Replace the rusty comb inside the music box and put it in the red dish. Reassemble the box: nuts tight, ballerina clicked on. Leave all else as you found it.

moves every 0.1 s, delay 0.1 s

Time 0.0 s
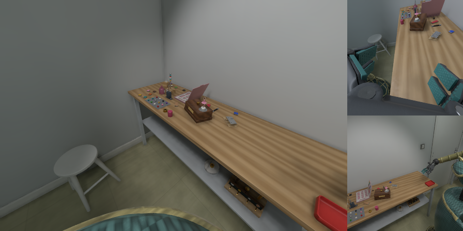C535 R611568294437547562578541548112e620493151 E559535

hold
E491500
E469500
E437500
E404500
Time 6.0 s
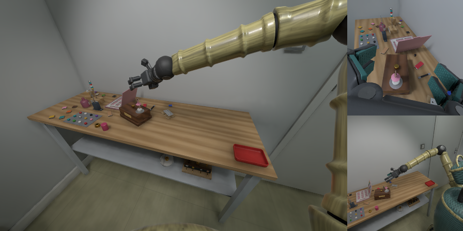C535 R450560401438553558574516565112e591492318 E498535

R496517491493509488500e483502510
R497516488493507488500e484503509
R498515486493505489500e486503508
R499513485493504490500e487502507
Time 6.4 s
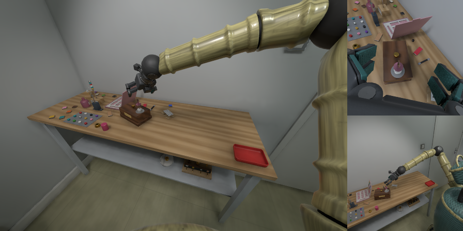C535 R449567396455568558583508555112e584494323 E498535

R499511486493503491500e488502506
R499509487494502492500e490503505
R500508489495501494500e492503504
R500505491497501495500e494502503
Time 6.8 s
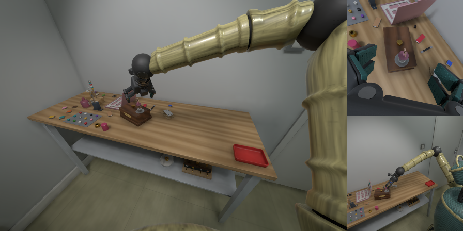C535 R448572390467578553586502551112e579495325 E498535

R500502494498501497500
hold
hold
R499501501500500500486
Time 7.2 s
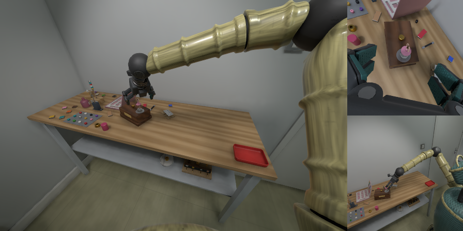C535 R449573388470581551587500550112e578496326 E498535

R496508506
R494516511500500500471
R492520515
R491521515500500500479
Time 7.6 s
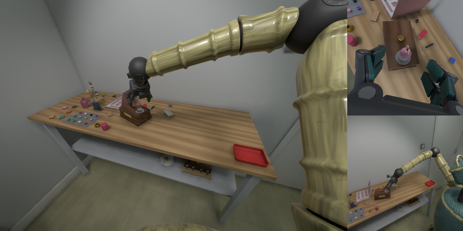C535 R447577392471581551587500550081e576497328 E498535

R491520515
R492520515500500500482
R493520514
R493517513501500500490
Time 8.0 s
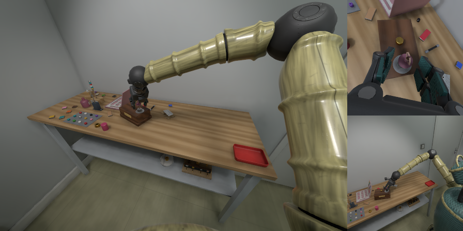C535 R443586398471581551587500550052e570502333 E498535

R494515510
R495511507500500500500
R498506504
hold
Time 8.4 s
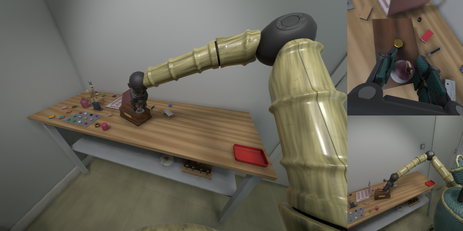C535 R441592402471581551587500550044e566506337 E498535

R500500500
R500500500500500500478
hold
hold
hold
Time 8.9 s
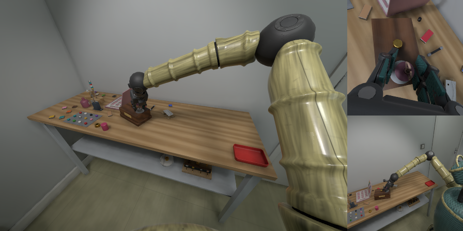C535 R441593403471581551587500550032e566506337 E498535

hold
hold
R500498500500500500492
R500497500
R500495500
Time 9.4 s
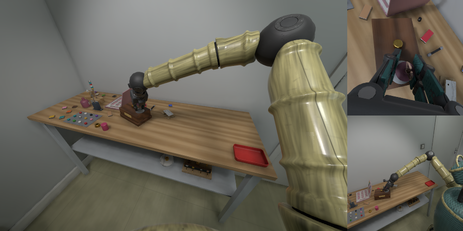C535 R441593403471581551587500550029e566506337 E498535

R500495499
R499497500
R499499500
hold
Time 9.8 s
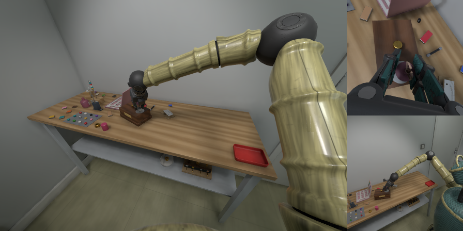C535 R441591403471581551587500550029e566506337 E498535

hold
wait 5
R500488499
R504479498
R521486496500501500500
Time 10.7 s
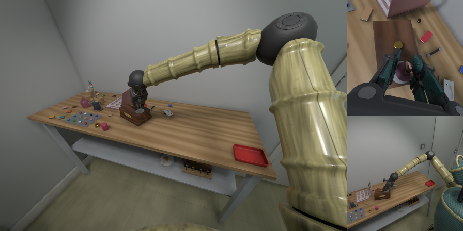C535 R441589402471581551587500550029e566505336 E498535

R537501494
R543511487500501500500
R539515478
R533516470500501500500
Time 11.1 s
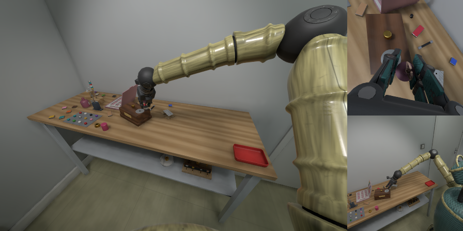C535 R454588399471581551587500549029e578503332 E498535

R531517466500502500500
R528517463
R522516461499501499500
R513516457
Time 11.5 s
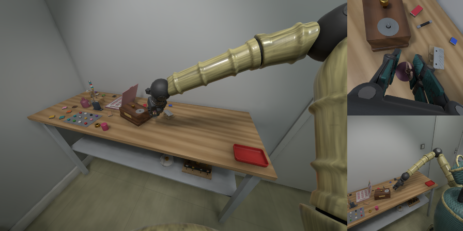C535 R468595385471580553588500547029e591501326 E498535

R505516457499501499500
R500522468499502499500
R499528482e492509512
R499526493
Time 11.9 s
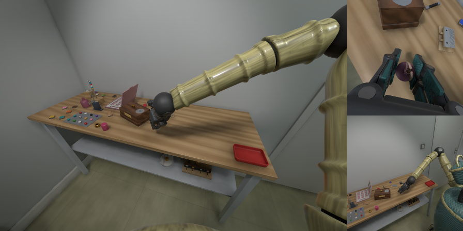C535 R472603369473581552589500546029e592499324 E498535

R499518498
R499508499
hold
R500500500
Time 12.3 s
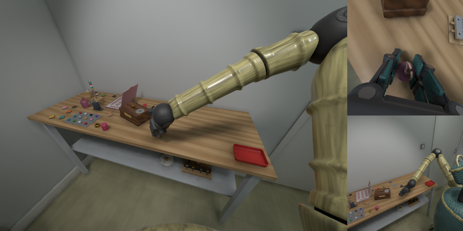C535 R471611366474581552589500545029e590503328 E498535

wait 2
R499501500
R500503500
R501504500
R501504500
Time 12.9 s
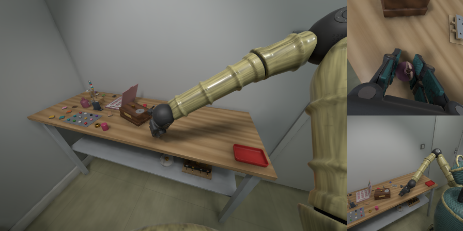C535 R471612366474581552589500545029e590504329 E498535

R500504500
R500500500
hold
R499500500
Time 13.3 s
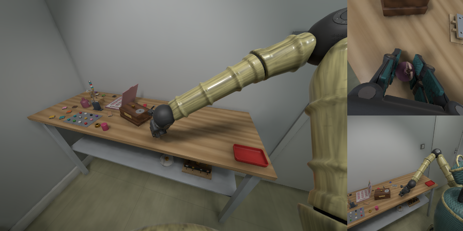C535 R471612366473581552589500545029e590504329 E498535

hold
hold
hold
R500500500500500500511
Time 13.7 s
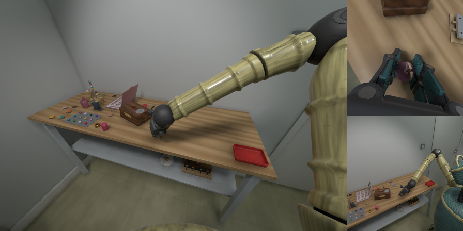C535 R471612366474581552589500545029e590504329 E498535

hold
hold
hold
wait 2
R500487500500500500503
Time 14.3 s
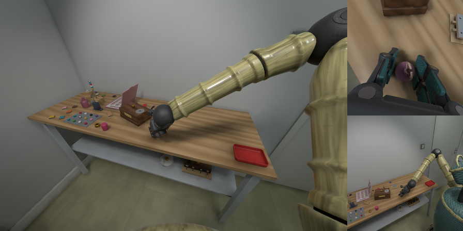C535 R471612366474581552589500545040e590504329 E498535

R500474500500500500507
R499463499
R499458499500500500503
R499456501500501500500
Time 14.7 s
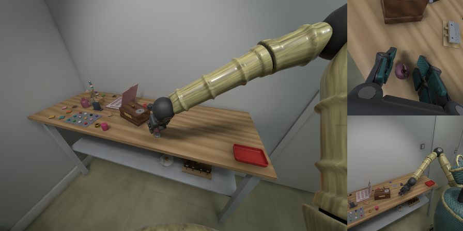C535 R471602367473581552589500545047e592499324 E498535

R496458504501502501500
R484473516501503501500
R471489528501504500500
R463499536501504500500
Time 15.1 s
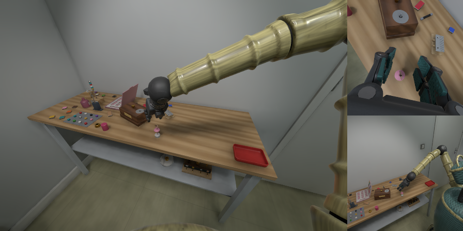C535 R468586370474580554590501543050e592493318 E498535

R463500536502504500497
R465499535502504501500
R465500535502504501500
R465500535502504501500
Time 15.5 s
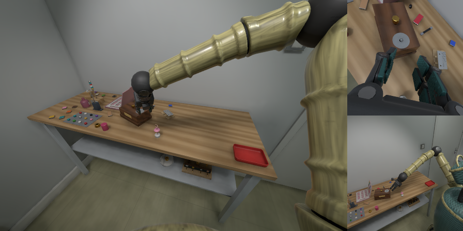C535 R453585385478580556593500537047e574494325 E498535

R465500535502504501500
R465500535502504501500
R467500533502504500500
R473500527502503500500
